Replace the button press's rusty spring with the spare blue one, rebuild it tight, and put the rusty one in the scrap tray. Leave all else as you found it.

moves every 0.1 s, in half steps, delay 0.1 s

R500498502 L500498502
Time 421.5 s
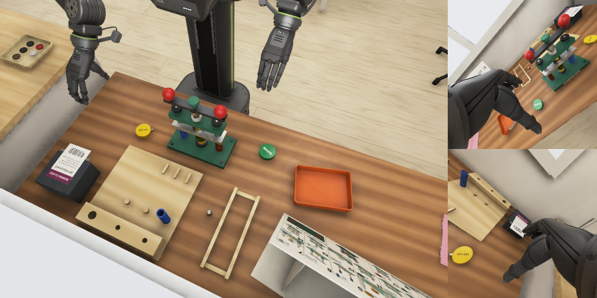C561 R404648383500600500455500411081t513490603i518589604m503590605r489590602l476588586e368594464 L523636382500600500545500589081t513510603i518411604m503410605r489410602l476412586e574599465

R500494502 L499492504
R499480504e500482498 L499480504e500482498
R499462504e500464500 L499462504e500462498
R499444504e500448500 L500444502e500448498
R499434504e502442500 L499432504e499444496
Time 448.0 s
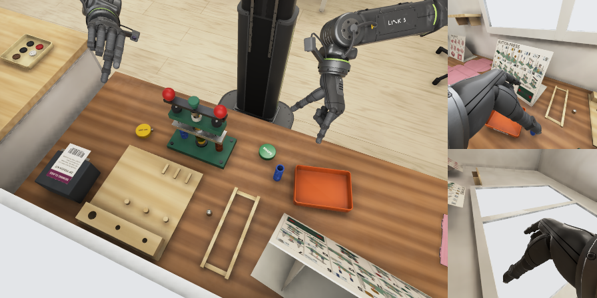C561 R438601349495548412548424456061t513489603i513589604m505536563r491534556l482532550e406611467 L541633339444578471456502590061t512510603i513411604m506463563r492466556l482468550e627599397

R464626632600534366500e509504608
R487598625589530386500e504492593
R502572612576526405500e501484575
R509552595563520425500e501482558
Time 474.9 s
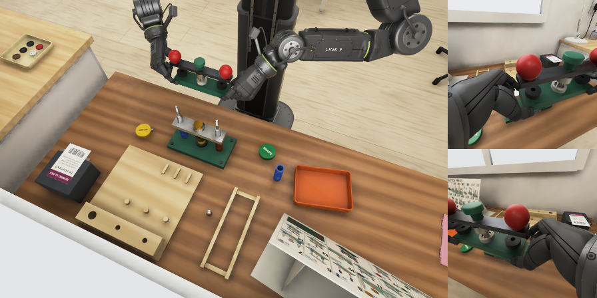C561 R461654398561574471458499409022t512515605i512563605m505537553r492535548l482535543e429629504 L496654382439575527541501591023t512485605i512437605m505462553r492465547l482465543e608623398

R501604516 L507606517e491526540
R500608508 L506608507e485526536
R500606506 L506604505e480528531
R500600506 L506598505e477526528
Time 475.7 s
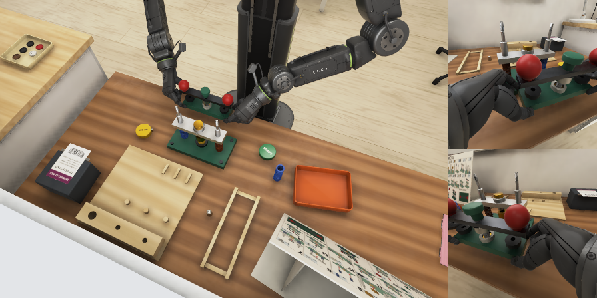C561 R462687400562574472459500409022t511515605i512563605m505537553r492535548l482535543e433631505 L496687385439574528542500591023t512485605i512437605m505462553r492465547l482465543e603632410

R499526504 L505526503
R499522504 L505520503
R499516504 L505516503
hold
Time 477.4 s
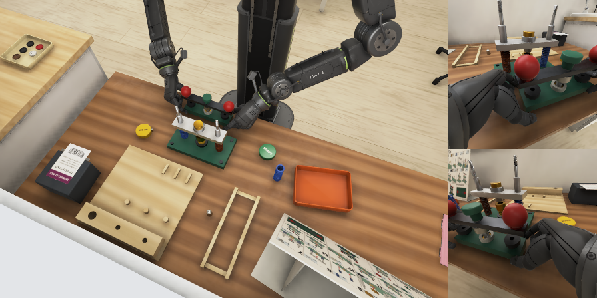C561 R462692400561574472459499409022t512515605i512563605m505537553r492535548l482535543e433632502 L497694385439575527541500591039t512496604i512425605m505463557r492466550l481466545e600634412

L513490496i500502500r500500504l501501504
L524480491m500500503r499499503l501501502
L537464485498500499500r499499503l500500502
L541450484496500495500r500500502
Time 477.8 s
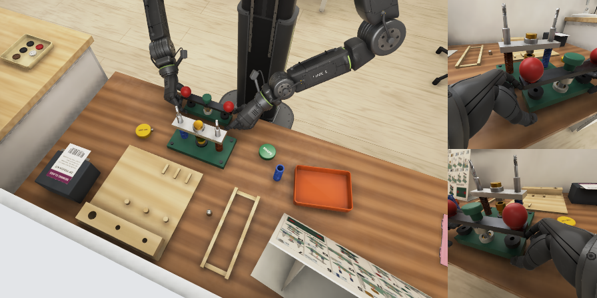C561 R462692400561574472459499409022t513515605i512563605m505537553r492535548l482535543e433632502 L499692384439575527541500591038t513495604i513426605m505463562r492466554l482467549e602633411

L531426487493500483500
L517406493488500474500e528458454
L502388499486502467500e509468447
L494382502485500463500e489480447
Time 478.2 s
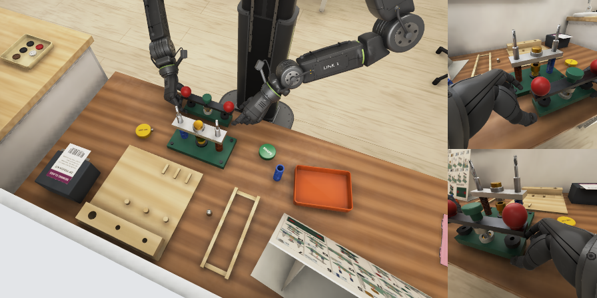C561 R462692400561574472459499409022t513515605i512563605m505537553r492535548l482535543e433632502 L504680381447581523541501591038t513495604i512427605m505463562r492466556l482467550e608627407

L484384501484500459500e461498445
L474394497482500461500
L471422494486502467500
L472448491489502476500
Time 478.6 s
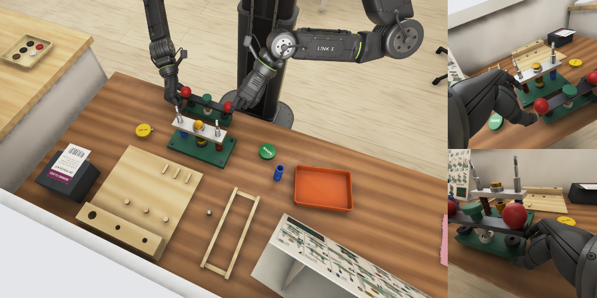C561 R462692400561574472459499409022t513515605i512563605m505537553r492535548l482535543e433632502 L502662380466593515541500591038t513495604i512427605m505463562r492466556l482467550e604625398

L472468491493502483500e446504460
L474478491494500487500e453486445
L464476498495502491500e448454409
L457476504498506492500e433400364
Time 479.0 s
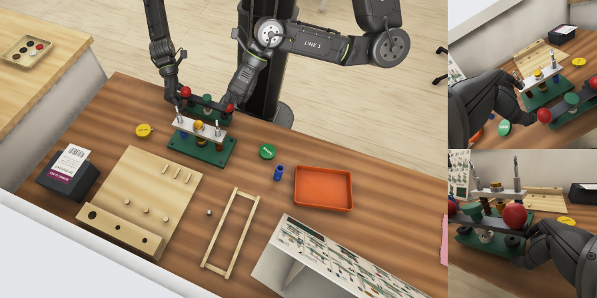C561 R462692400561574472459499409022t513515605i512563605m505537553r492535548l482535543e433632502 L498656378476596511542500591038t513495604i512427605m505463562r492466556l482467550e594626391

L469482488494502487500e422348342
L460490462491498478500e390332353
L439494441490496472500e359342390
L417496437489496470500e345374429
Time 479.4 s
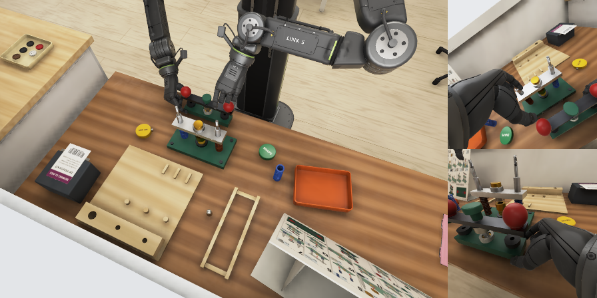C561 R462693400561574472459499409022t513515605i512563605m505537553r492535548l482535543e433632502 L490654376483598507543500590038t513495604i513427605m505463562r492466556l482467550e581607368

L412496443488498474500e356404463
L426496455490500480500e385426484
L447496468494500485500e415442494
L470496484e448464499
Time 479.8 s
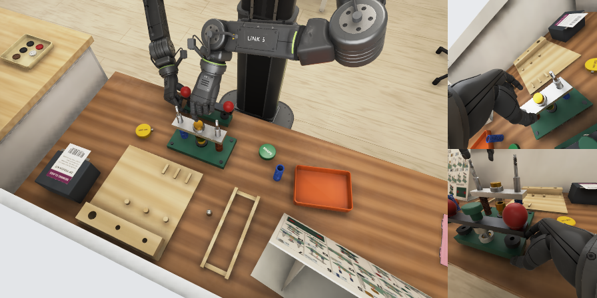C561 R462693400561574472459499409022t513515605i512563605m505537553r492535548l482535543e433632502 L477654366498600501542500591038t513495604i513427605m505463562r492466556l482467550e557589359

L488498493
hold
L501498502498500501500
L501498502
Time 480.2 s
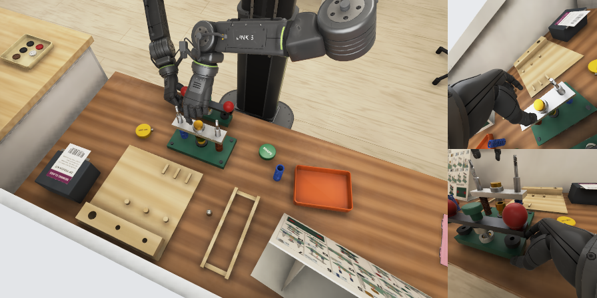C561 R462693400561574472459499409022t513515605i512563605m505537553r492535548l482535543e433632502 L475654365500600501542499591038t513495604i513427605m505463562r492466556l482467550e551585359

hold
hold
Lt500500501i500499501m500500501
Lt500504501i502495501m499500510
Lt500509500i504490500m499491527
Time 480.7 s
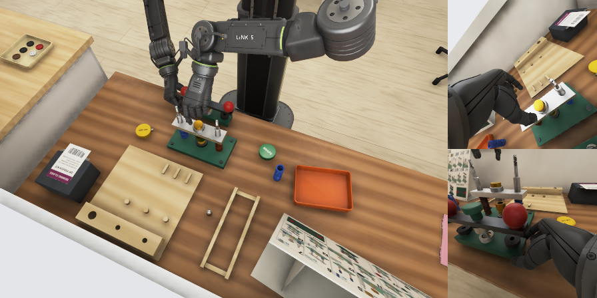C561 R462693400561574472459499409022t513515605i512563605m505537553r492535548l482535543e433632502 L474654365500600500542500591039t513495604i513425606m505463563r492466556l482467550e551585359

Lt500513499i505488499m499467539
Lt500511498i506490498m501450530
Lt500507499i504495499m501461515
Lm501477502
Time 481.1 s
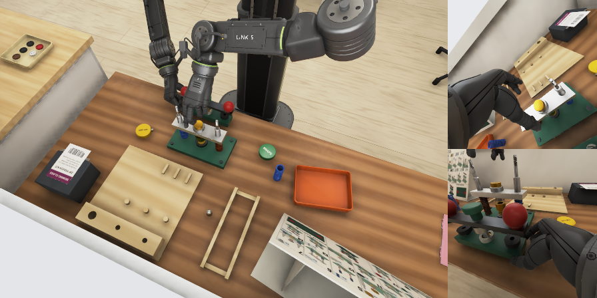C561 R462693400561574472459499409022t513515605i512563605m505537553r492535548l482535543e433632502 L474654365500600500542500591077t513509604i519413605m505425605r492466556l482467550e551585359

hold
Lm500496499
hold
L501508502t500495502i500506501m500505500e496500501
L501522502t500489501i500511501m500511500e488494501
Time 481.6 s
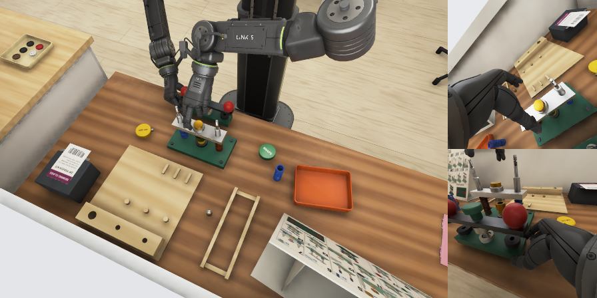C561 R462692400561574472459499409022t513515605i512563605m505537553r492535548l482535543e433632502 L474654365500600500542500591081t513511603i520411604m505411605r492466556l482467550e551585359

L501538502t500488501i500512500m500512500e484498503
L502548501t500490500i500505500m500510500e485508505
L502554501t500494499i500504500m500505500
L502558501t500502500i500503500
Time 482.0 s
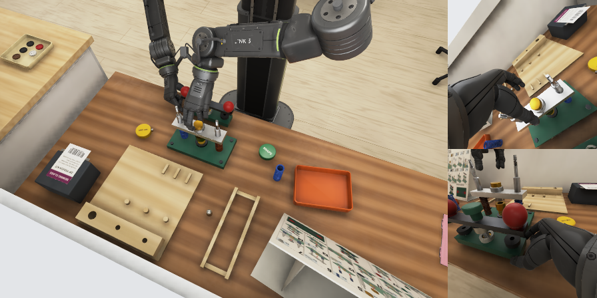C561 R462693400561574472459499409022t513515605i512563605m505537553r492535548l482535543e433632502 L474659365500600500542500591061t513498606i520424605m505423605r492466556l482467550e549585359

L501556502t500487500i499511500m500510499r500500498l500500498
L501550502t500499500i499500500m500501500r499500500l501500500
L501542502t501485498i500505500m500506499r500500499l500500499
L502536501t500505499i501496500m500496500r500500501l500500501
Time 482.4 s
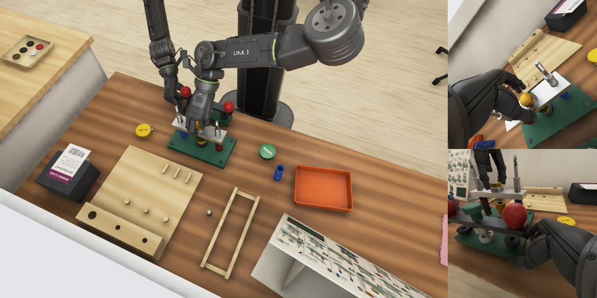C561 R462692400561574472459499409022t513515605i512563605m505537553r492535548l482535543e433632502 L474669364500600500542500591047t513490606i519431606m505431605r492466555l482467549e547590361

L502524501
L502514501
hold
Lt500501500
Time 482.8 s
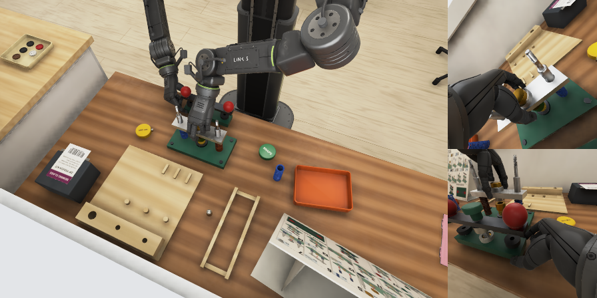C561 R462692400561574472459499409022t513515605i512563605m505537553r492535548l482535543e433632502 L475674365500600500542500591054t513494605i520427606m505427605r492466556l482467550e547594362

Lt500494500i500504500m500506500
Lt500488500i500510500m500511500
Li500511500m500512500
Lm500504500
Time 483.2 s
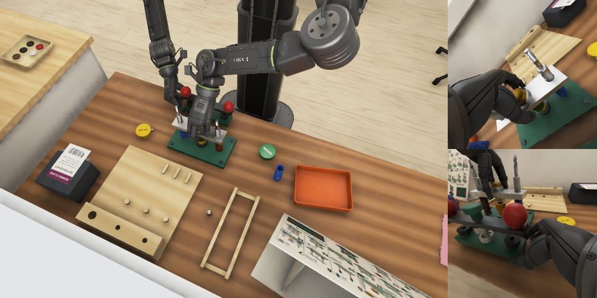C561 R462692400561574472459499409022t513515605i512563605m505537553r492535548l482535543e433632502 L475674365500600500542500591045t513490605i520431606m505432605r492466556l482467550e547594362

Lt500492499i499502499m500503499r500500499l500500499
Lt502477494i499508498m500510496r500500497l500500498
Rt503538484r500501499 Lt503464487i498516496m500517494l501500498
L501498502l501500498
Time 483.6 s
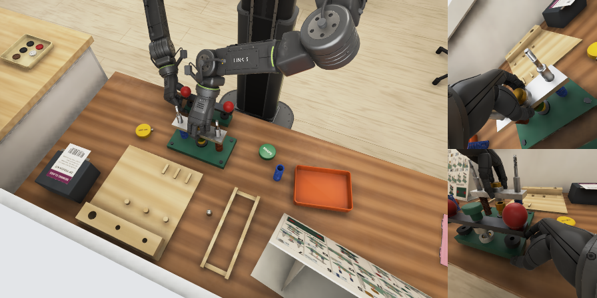C561 R462693400561574472459499409022t513515605i512563605m505537553r492535548l482535543e433632502 L475674365500600500542500591037t513484604i520435605m505435605r492466554l482467549e547594362

L501490502t504464486i498521495m499521493r500500498l501499498
L500474500r500500498e498480494
L500454500r500500498l500500498
L501436502
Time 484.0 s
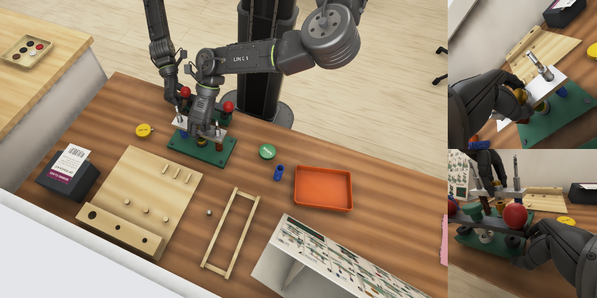C561 R462693400561574472459499409022t512516604i512563605m505537553r492535547l482535543e433632502 L475672364500600500542500591036t513484605i520436605m505436605r492466551l483466547e547593362

L501424502t504463485r500500498l500500498
L501418502e500438485
L501416502e491412484
L501418502t503463485r500499498l500499498e484400488
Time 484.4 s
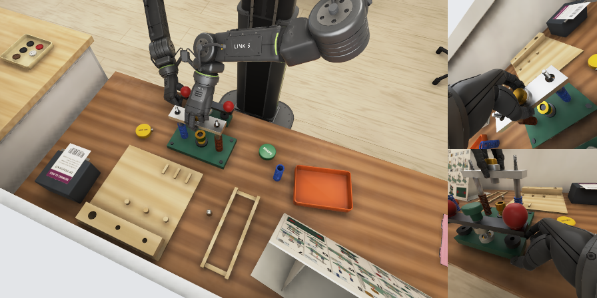C561 R462692400561574472459499409022t512516604i512563605m505537553r492535547l482535543e433632502 L474660364500600500542500591036t513484605i520436605m505436605r492466549l482466545e548586360

L514426504e500420492
Re496498495 L536442508t503464486i498519495m500519493e521436492
L567462516t502466487i499518496r499499499e537438491
L599482523t502467488i499517496m500518494e559450489
